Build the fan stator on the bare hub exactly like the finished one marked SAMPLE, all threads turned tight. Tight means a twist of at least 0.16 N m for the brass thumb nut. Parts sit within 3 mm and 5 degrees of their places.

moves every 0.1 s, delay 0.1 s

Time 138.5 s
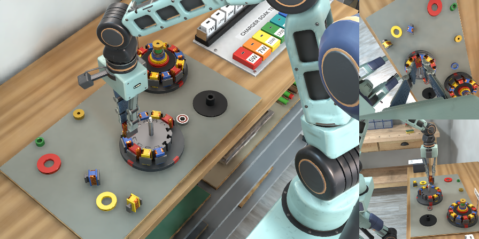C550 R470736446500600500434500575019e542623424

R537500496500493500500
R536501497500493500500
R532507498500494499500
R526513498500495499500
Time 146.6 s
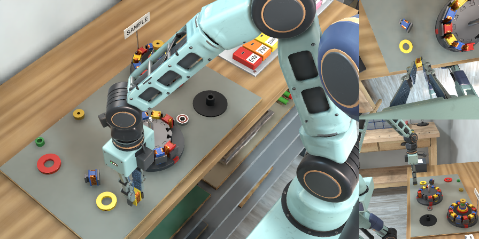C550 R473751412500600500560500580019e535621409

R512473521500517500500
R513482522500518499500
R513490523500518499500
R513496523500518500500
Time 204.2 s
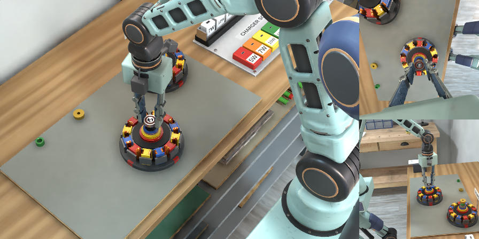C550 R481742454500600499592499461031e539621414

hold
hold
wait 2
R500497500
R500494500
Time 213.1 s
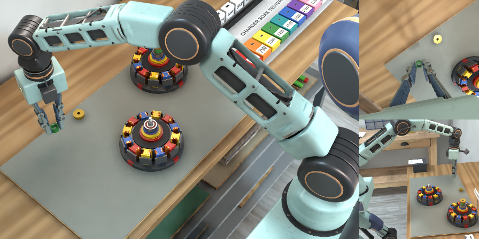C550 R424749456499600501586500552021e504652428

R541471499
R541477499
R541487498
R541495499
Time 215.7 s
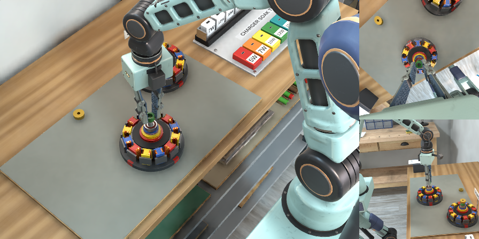C550 R481739454500600500586501551021e544620416

R501505500
R500505500
R500505500
R500505500
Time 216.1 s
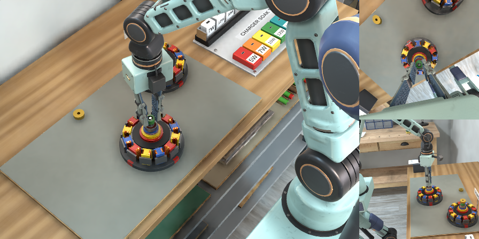C550 R481741454500600500586501551021e543621417

R500505500
R500505500
R500505500
R500504500
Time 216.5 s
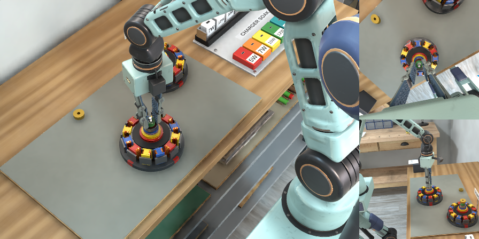C550 R481743454499600500586501551021e542621418

hold
hold
R500501500500500500510
R500501500500500500508
hold
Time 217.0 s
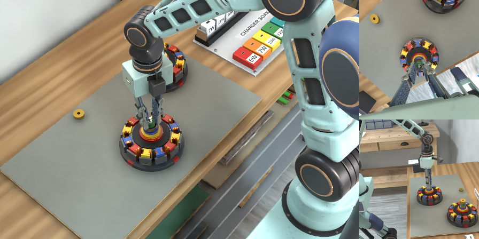C550 R481744454500600500586501551021e542621418

hold
hold
hold
R500491500
R499481500
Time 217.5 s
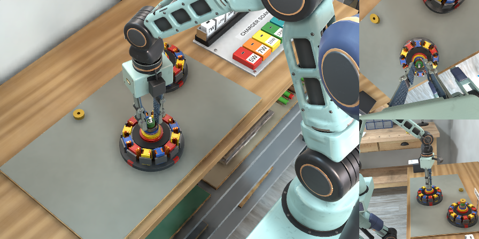C550 R481744454500600500586501551029e542621418

R498467501500496500500
R495459503500490500512
R489469506500480499500
R481484509500470499500
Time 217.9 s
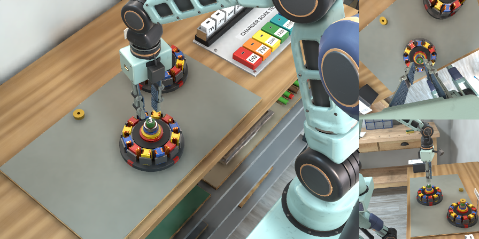C550 R480731454499600500583501556029e546619414

R476496512500462499500
R474499513500457500500
R473501514500454500500
R473501513500454500500
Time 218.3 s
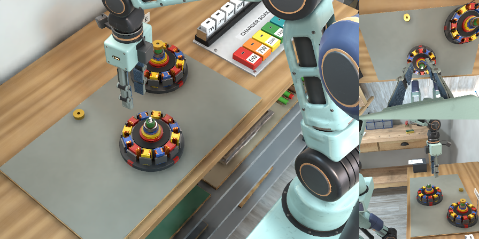C550 R470727459500600500542500591041e541622420

R473501513500454500500
R473500513500454501500e487518526
R473500514500454501500
R473502514500453501500
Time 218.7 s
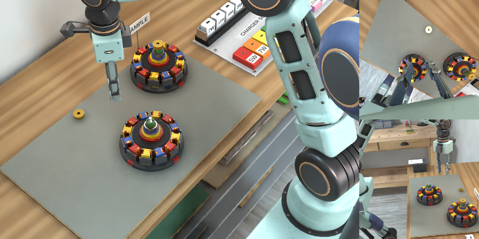C550 R458727465501600499474501597041e534630431

R472508513500453501500
R473516513500454501500
R473527513501454501500
R473537513501455501500
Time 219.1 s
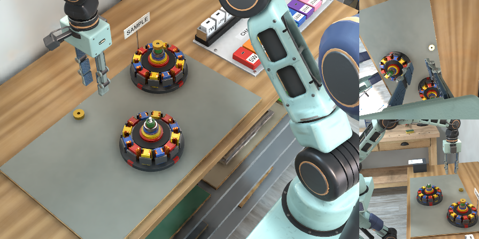C550 R447731471501600499418502557041e526641441

R473542513500456501500
R475543512500460501500
R482541509501470501500
R488536505501480501500
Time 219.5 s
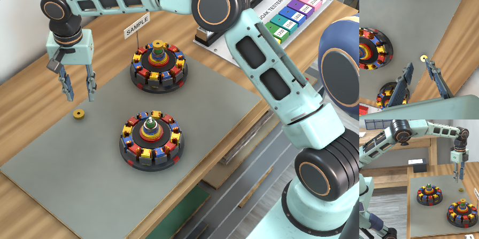C550 R435748476501600499400501496041e515658449

R494526503501489501500
R498514501
R500505500
R500501500
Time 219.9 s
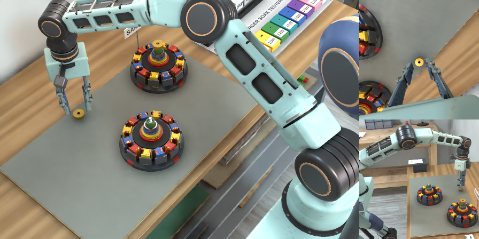C550 R432759478501600500403501476041e512666451

hold
hold
hold
R500505499
R500511499500500501500
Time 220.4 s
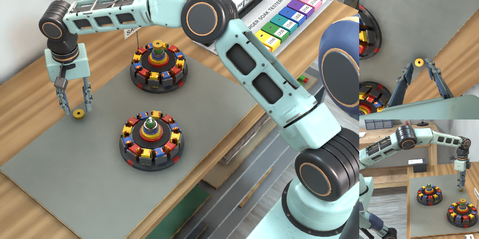C550 R432760478501600500403501476041e512665451

R500513500
R500511501
R500507500
R500503499
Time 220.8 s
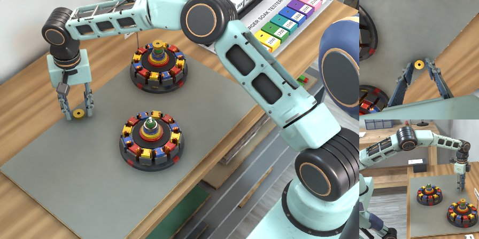C550 R432765478500600500403500476041e512667452

R500501500
hold
R500500500500500500460
hold
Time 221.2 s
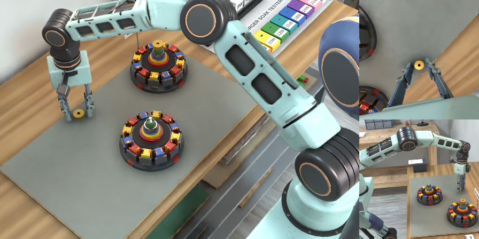C550 R432765478500600500403500476041e511667452

hold
hold
hold
hold
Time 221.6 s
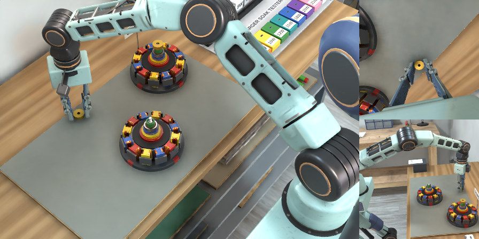C550 R432765478500600500403500476028e512667452

hold
hold
R502495499
R505488497500498500500
R513477494500494500500
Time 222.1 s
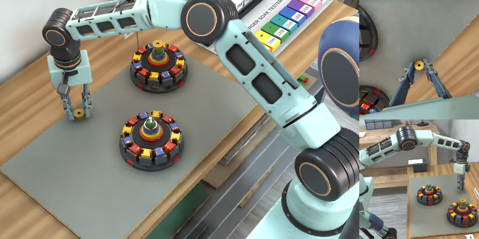C550 R433764477500600500403500476028e512666452

R521469490500490500500
R530465486500487499500
R535464483499484499500e536464498
R537465482499483499500
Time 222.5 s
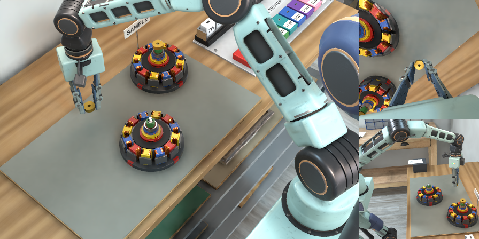C550 R443751472500600501408500461028e521654451

R538466482499482499500
R538470481499482499500
R538476481499482499500
R538486481499483499500
